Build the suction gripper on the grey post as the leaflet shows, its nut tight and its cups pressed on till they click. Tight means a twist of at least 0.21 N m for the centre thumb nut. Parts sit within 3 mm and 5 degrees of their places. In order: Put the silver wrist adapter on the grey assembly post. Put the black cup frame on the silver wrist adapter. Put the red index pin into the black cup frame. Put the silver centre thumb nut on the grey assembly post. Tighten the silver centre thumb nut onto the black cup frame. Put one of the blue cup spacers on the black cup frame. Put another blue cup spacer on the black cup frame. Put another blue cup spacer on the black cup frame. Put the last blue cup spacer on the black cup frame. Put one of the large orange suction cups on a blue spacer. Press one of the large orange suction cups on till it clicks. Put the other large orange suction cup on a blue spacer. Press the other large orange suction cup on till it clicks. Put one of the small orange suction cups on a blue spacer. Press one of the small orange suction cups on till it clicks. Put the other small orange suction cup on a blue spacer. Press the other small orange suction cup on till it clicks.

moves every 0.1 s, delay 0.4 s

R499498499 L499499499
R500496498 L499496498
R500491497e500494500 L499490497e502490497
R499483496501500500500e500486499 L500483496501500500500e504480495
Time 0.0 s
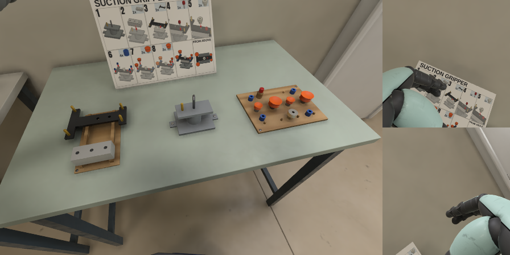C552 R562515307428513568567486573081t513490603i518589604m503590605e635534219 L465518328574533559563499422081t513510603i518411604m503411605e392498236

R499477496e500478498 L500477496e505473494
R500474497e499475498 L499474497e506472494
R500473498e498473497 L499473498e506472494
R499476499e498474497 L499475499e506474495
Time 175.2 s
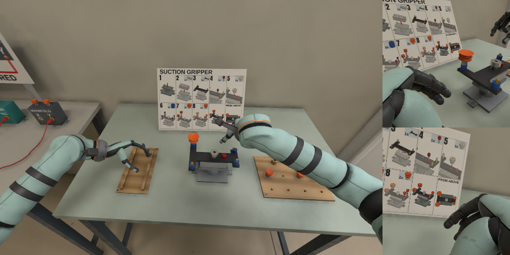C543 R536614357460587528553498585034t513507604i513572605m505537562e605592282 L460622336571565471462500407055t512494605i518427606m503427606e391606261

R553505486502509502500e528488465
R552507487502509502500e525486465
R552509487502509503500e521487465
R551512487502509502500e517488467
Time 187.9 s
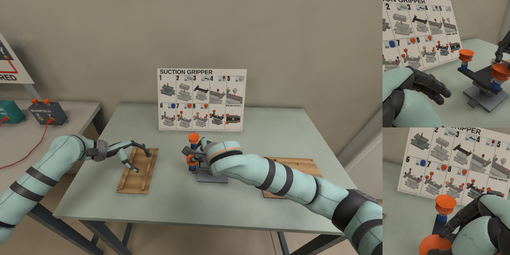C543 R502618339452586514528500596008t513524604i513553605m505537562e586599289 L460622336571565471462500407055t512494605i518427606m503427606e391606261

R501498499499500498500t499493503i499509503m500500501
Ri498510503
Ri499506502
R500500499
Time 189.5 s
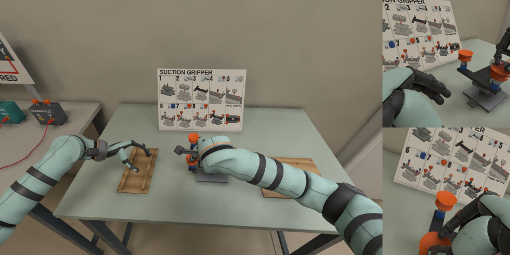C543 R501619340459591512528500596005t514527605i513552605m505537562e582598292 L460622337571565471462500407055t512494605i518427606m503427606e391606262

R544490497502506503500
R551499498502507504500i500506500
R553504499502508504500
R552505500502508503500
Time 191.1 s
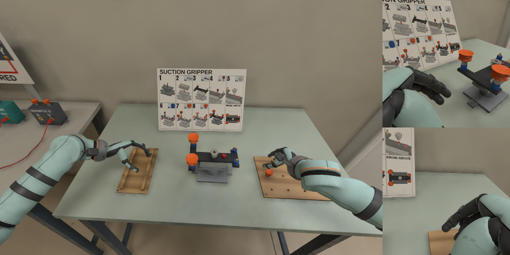C543 R568628341453580536560500580024t512514604i513565605m505537562e625592252 L460622336571565471462500407055t512494605i518427606m503427606e390606261

R498510501
hold
hold
hold
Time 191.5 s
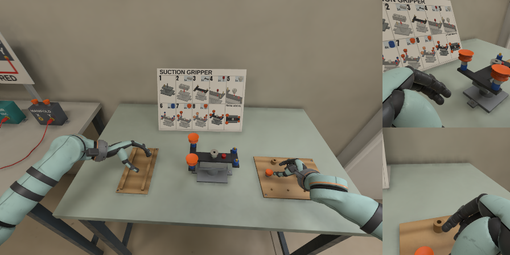C543 R580642343453578542566500575025t512514604i513565605m505537562e625597246 L460622336571565471462500407055t512494605i518427606m503427606e390606261

hold
hold
hold
R499499499
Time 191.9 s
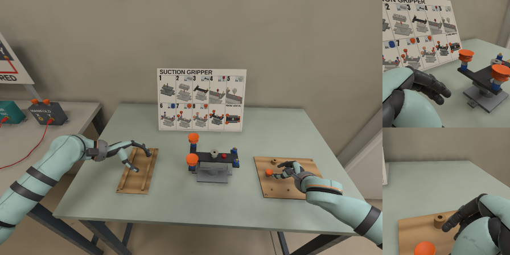C543 R580644343454578542567500574025t512514604i513565605m505537562e624597245 L460622336571565471462500407055t512494605i518427606m503427606e391606261

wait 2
R500498499
hold
R499501500
R497507502
R495511504
R494512505
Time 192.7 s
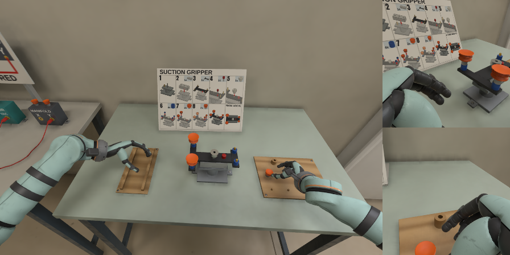C543 R580644343454578542567500574025t512514604i513565605m505537562e624598245 L460622336571565471462500407055t512494605i518427606m503427606e391606261

R495511504
R496509502
R498506501500500500500
hold
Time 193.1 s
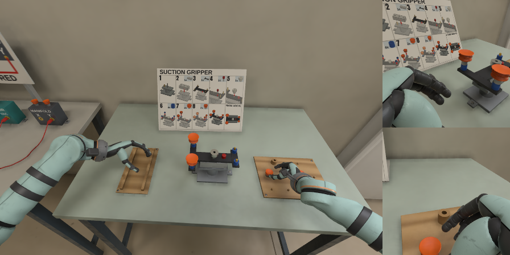C543 R578649345454578542567500574025t512514604i513565605m505537562e621601247 L460622336571565471462500407055t512494605i518427606m503427606e391606261

hold
Rt500503500i500497500
Rt500505500i500495500
Ri500495500
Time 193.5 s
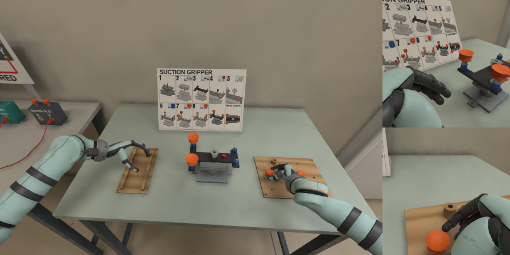C543 R577652346453578542567500574024t512514604i513565605m505537562e619604248 L460622336571565471462500407055t512494605i518427606m503427606e391606261

Rt500504500i500495500
Rt500503500i500495500
Rt500503500i500495500
Rt500503500i500495500
Rt500503500i500494500
Rt500502500i500496499
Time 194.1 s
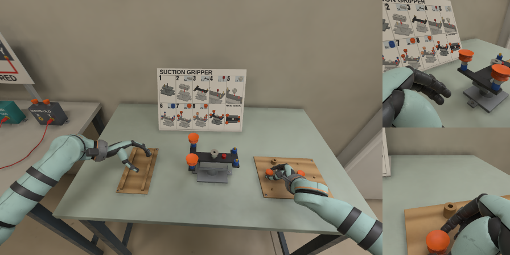C543 R577652346453578542567500574017t512519604i513559605m505537562e619603248 L460622336571565471462500407055t512494605i518427606m503427606e391606261

Rt501506499i501493498m500500498
Ri501494498m500500497
Rt501509498i501493498
Rm500500497
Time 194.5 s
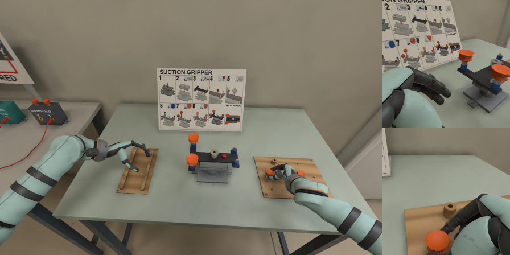C543 R577652346453578542567500574014t513520604i513556606m505537562e619603248 L460622336571565471462500407055t512494605i518427606m503427606e391606261

Rm500500497
Rt500507499
R499497499
R499491499m500500497
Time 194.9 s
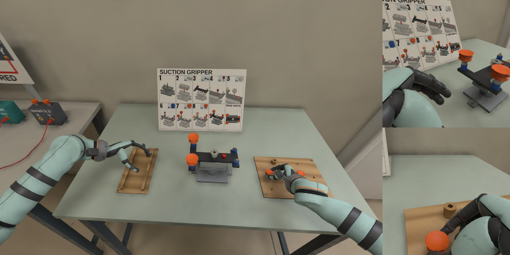C543 R577652346453578542567500574012t513521604i513554605m505537560e619603248 L460622336571565471462500407055t512494605i518427606m503427606e391606261

R499483499
R495474501500499500500e507487507
R490468503500498500500e507485511
R484463505500498500500e504488515
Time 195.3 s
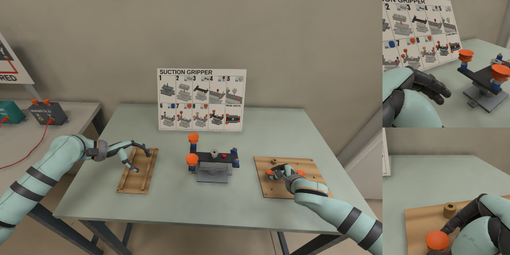C543 R576652346453578542567500574011t513522604i513554605m505537557e620603248 L460622336571565471462500407055t512494605i518427606m503427606e391606261

R478460506500497500500
R472461508500496500500
R468464510500496500500
R463471512500497500500
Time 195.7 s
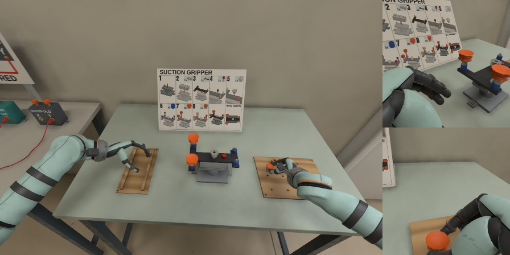C543 R574642347453578542566500575011t513522604i513554605m506537554e622599250 L460622336571565471462500407055t512494605i518427606m503427606e391606261

R459478513500497500500e478503533
R459485512500497500500e476503531
R463490511500497500500
R475499507
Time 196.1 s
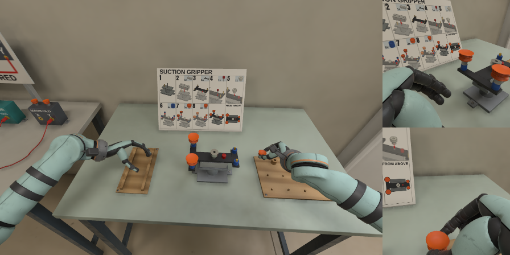C543 R562626350451578539562500578010t513522604i513554605m506537554e620596259 L460622336571565471462500407055t512494605i518427606m503427606e391606261

R487506503
R496505500
hold
hold
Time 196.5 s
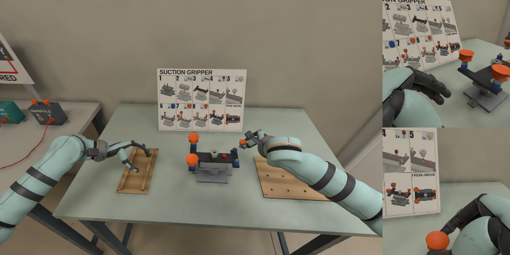C543 R545620356450578537559500581010t513522604i513554605m506537554e610598272 L460623336571565471462500407055t512494605i518427606m503427606e391606261

R500499499500499500500
R500499499
hold
hold
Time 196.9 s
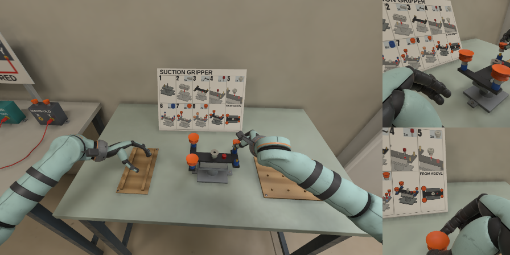C543 R542622357449578537559500581010t513522604i513554605m506537554e607600274 L460622336571565471462500407055t512494605i518427606m503427606e391606261

hold
hold
R501498499
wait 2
R501499499500500501500
R501500499499500502500
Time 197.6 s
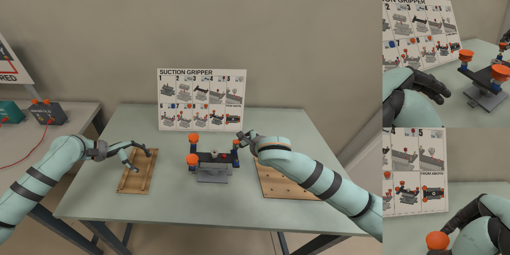C543 R542622357449578536558500582010t513522604i513554605m506537554e607600274 L460623336571565471462500407055t512494605i518427606m503427606e391606261

R501500499499500502500
R501500499499500502500
R500501499
R500502499
R500502499
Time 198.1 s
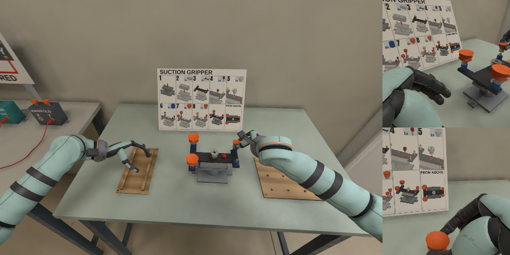C543 R542622357448578535558502582010t513522604i513554605m506537554e607600273 L460623336571565471462500407055t512494605i518427606m503427606e391606261

R500503498
R500503498
R501503499
hold
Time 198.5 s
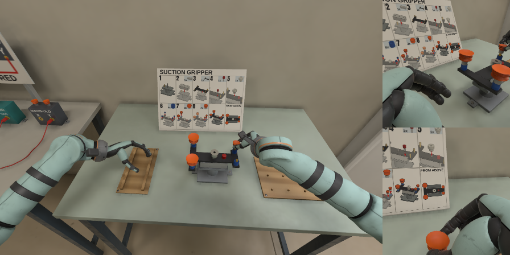C543 R542623357447577535558503582010t513522604i513554605m506537554e607600273 L460623336571565471462500407055t512494605i518427606m503427606e391606261

R500500499
hold
hold
Rt500505499i501495499
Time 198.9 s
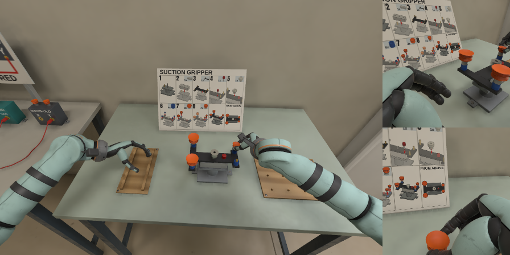C543 R542625357447577535558503582011t513522604i513554605m505537554e607601273 L460623336571565471462500407055t512494605i518427606m503427606e391606261

Rt500502500i500498500
R500498499t500499500i500501500
Rt500499500
Rt500498500i500502500
Rt500498500i500502500
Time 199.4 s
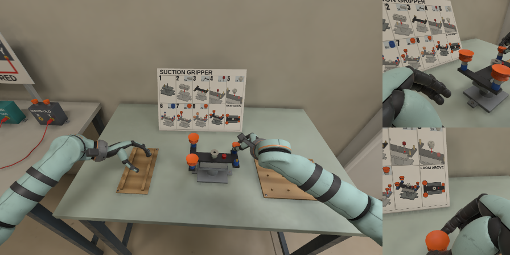C543 R542625357447577535558503582012t512521605i513555605m505537554e607601272 L460623336571565471462500407055t512494605i518427606m503427606e391606261

Rt500496500i500505500m500500501
Rt500497500m500500504
Rt500499500m500500505
Rm500500505
Ri500501500m500500504
Rm500500503
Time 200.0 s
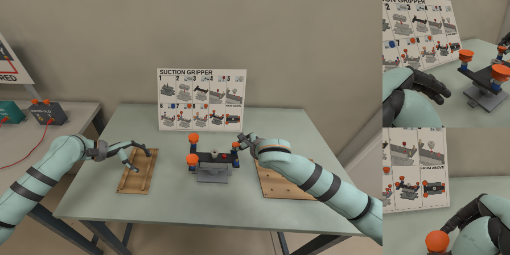C543 R542625357447577535558503582017t512518605i513558605m505537555e607601273 L460623336571565471462500407055t512494605i518427606m503427606e391606261

R501498499
hold
R500497499
R500495499
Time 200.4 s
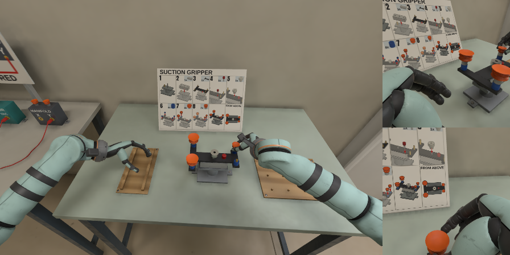C543 R542625357447577535558503582020t512516605i513562605m505536561e607601273 L460623336571565471462500407055t512494605i518427606m503427606e391606261

R500492499
R500490499
R500490499t500504500i500497500
R500492499498500496500t500509500i500491500
R499494499495500491500t501513500i501487500
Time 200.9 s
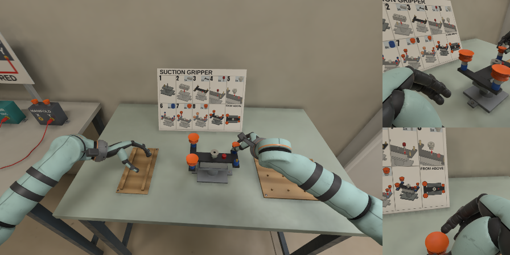C543 R542624357447577535558503582020t512517605i513562605m505537562e607601273 L460623336571565471462500407055t512494605i518427606m503427606e391606261

R499495500494500490500t501506499i501494499e493490516
R499496500495500490500t502518494i503483494m500500498e493490515
R499496500496500491500t500503500i500497500m500500501
R499496499496500493500t501509497i501491497m499500500
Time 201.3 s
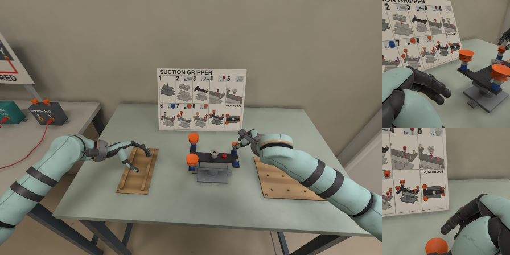C543 R542621357450580533558503582013t512521605i513558606m505537562e606599276 L460622336571565471462500407055t512494605i518427606m503427606e391606261

R499497499497500496500t502517492i503483492m500500498
R500498499499500498500t499498501i499502501m500500501
R501499499499500499500t500501500i500499500m500500497
Rt499494502i499505502m500500502
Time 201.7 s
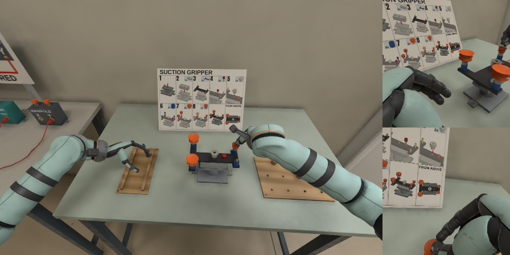C543 R542620357462589527558500581000t513533603i514546604m505537562e603595281 L460623336571565471462500407055t512494605i518427606m503427606e391606261

R500501499
R500504499m500500502
R500505500t500498501
R499504500
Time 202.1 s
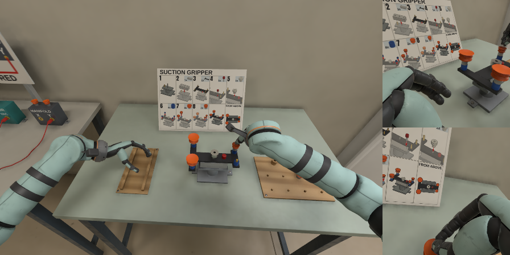C543 R541620357465590525558500582000t513534603i514545604m505536561e602595282 L460623336571565471462500407055t512494605i518427606m503427606e391606261

R499506499
R499508500i500501501
hold
hold
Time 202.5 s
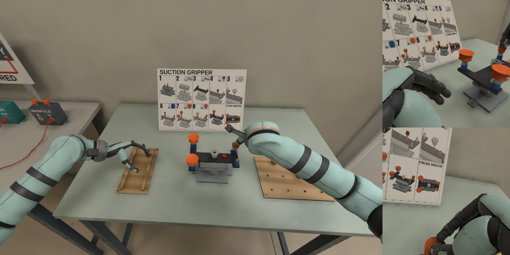C543 R541621357465590525558500582000t513530604i513548605m505537562e602596282 L460623336571565471462500407055t512494605i518427606m503427606e391606261

Rt498498501i499502500
hold
R499506500t498497501
R500498500i499502501
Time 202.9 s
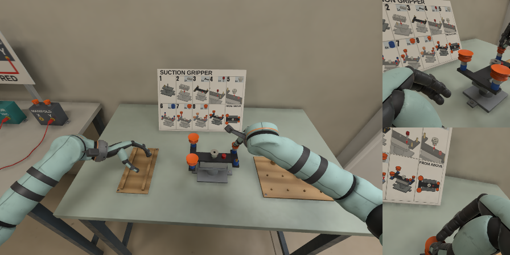C543 R541622358465590525558500581000t514531604i514548605m505537562e602596283 L460623337571565471462500407055t512494605i518427606m503427606e391606262

R504488499t498493501i499505500
R517482495502502501500t498487501i499510500
R532482488503505502500t500486500i500513500
R544491484503506503500t501488499i500513500e532492474
R550500484504507503500i500508500e535492467
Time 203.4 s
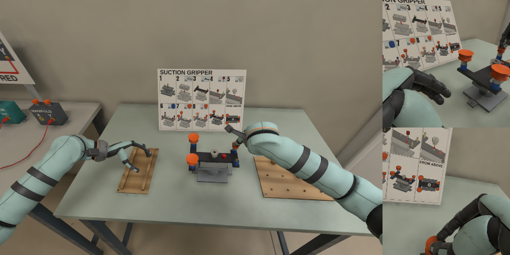C543 R541621357465590524558501582001t513530605i513550606m505537562e602595283 L460623337571565471462500407055t512494605i518427606m503427606e391606261

R552505485504507503500
R551507486503507503500
R550509486503507504500
R550512485504507504500
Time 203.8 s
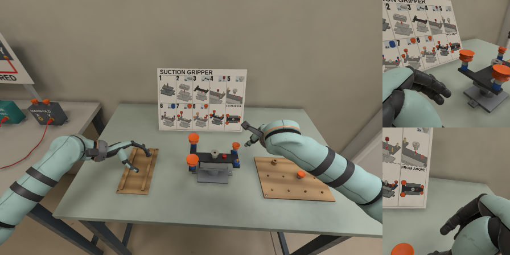C543 R554616353464589529563499578019t512517605i513562606m505537562e611593275 L460623336571565471462500407055t512494605i518427606m503427606e391606261

R549515485504508503500
R547519486504508503500e513492466
R544525487504508503500e509496469
R541529487504507503500
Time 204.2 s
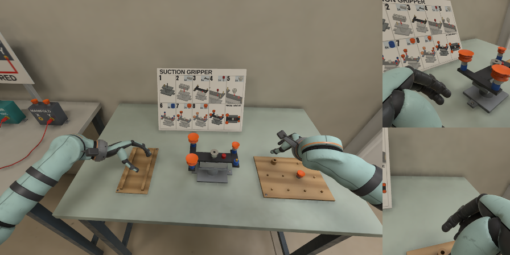C543 R579620347463584539572499570024t513514604i513565606m505537562e627588253 L460622336571565471462500407055t512494605i518427606m503427606e390606261

R535531490504506503500
R528531493503506502500
R515527497
R503520500
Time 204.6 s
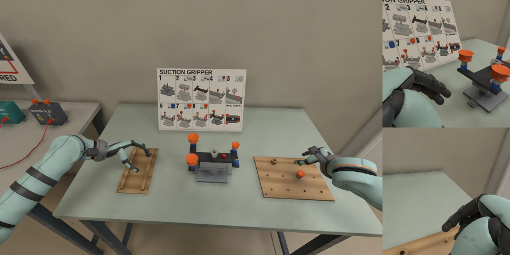C543 R597628343463580547578499562024t513514604i513565606m505537562e631586243 L460622336571565471462500407055t512494605i518427606m503427606e390606261

R498510501
R499502500
hold
hold
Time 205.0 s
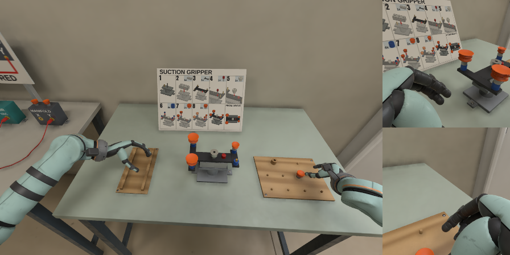C543 R609642341464577553583500556024t513514604i513565606m505537562e628593236 L460622336571565471462500407055t512494605i518427606m503427606e390606261

hold
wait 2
R498498500
hold
hold
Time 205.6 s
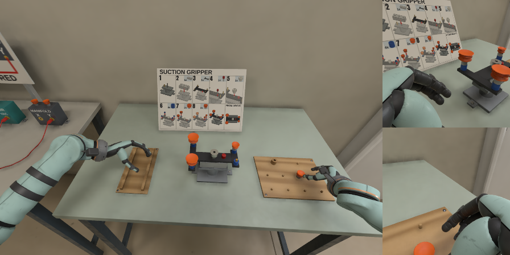C543 R609644341465577553583500556024t513514604i513565606m505537562e628594236 L460622336571565471462500407055t512494605i518427606m503427606e390606261

hold
R498504501
R497510504500500501500
R496512505
R495512505e493509507
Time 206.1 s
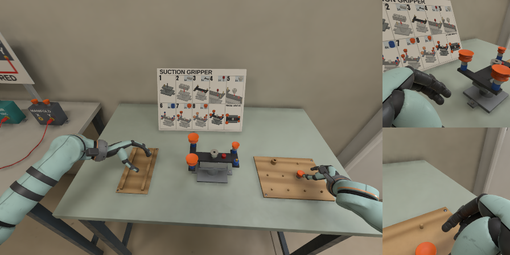C543 R609644341465577553583500556024t513514604i513565606m505537562e628594236 L460622336571565471462500407055t512494605i518427606m503427606e391606261

R496511504e494507506
R497508502e495506504
R499503501e498504502
Re499501501
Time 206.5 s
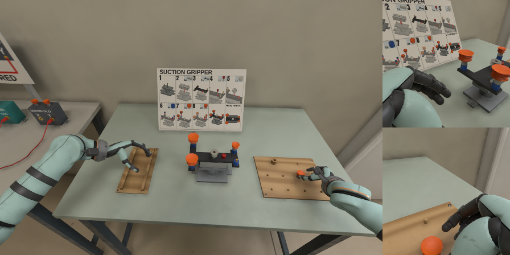C543 R607650343464577553583500556024t513514604i513565606m505537562e625598238 L460622336571565471462500407055t512494605i518427606m503427606e391606261

hold
Rt500503501i500497500
Rt500505501i500494500
Rt500505500
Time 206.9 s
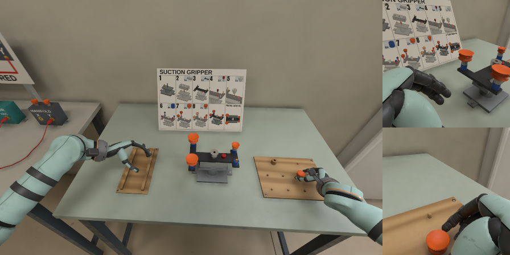C543 R606652344464577553583500556024t513514604i513565606m505537562e624600239 L460622336571565471462500407055t512494605i518427606m503427606e391606261

Rt500505500i500494500
Rt500506500i500494500
Ri500494500
Rt500505500i500494500
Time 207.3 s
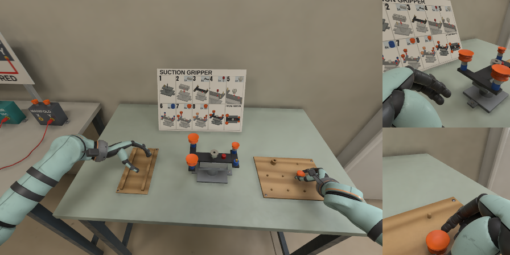C543 R606653344464577553583500556020t513517605i513562606m505537562e624600240 L460623336571565471462500407055t512494605i518427606m503427606e391606261

Rt500503499i500496499
Rt500507498i501492498m500500498
Rm500500497
Rt500510498i501491498
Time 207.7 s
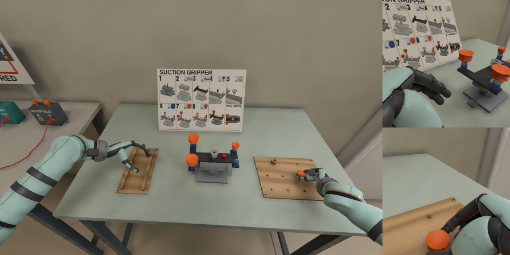C543 R606653344464577553583500556013t513521605i513557606m505537562e624600240 L460623336571565471462500407055t512494605i518427606m503427606e391606261

Rt501509498m500500497
Rm500500497
hold
hold
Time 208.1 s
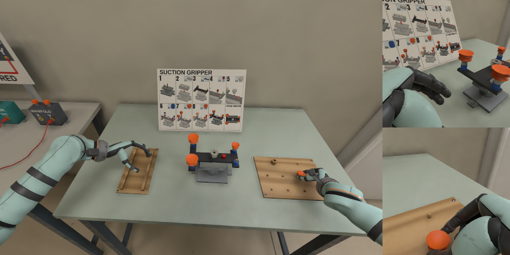C543 R606653344464577553583500556011t512522605i513555606m505537560e624600240 L460623336571565471462500407055t512494605i518427606m503427606e391606261

R499490499m500500497
R498481499
R491475499500498500500
R482470499500496500500
R474467499501495500500e507487506
